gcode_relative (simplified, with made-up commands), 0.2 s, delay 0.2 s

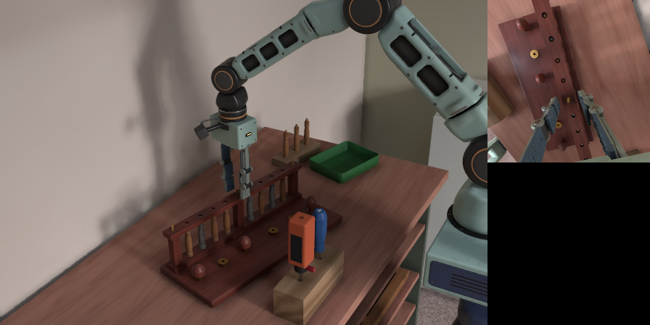R 590 40 149, 0 0 -100, 97 -24 0, 41. Base. Camera -139 1143 938, 47 -74 -48, -85 -52 -4

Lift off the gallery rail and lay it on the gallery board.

G91 G1 X0.0 Y0.0 Z-2.9
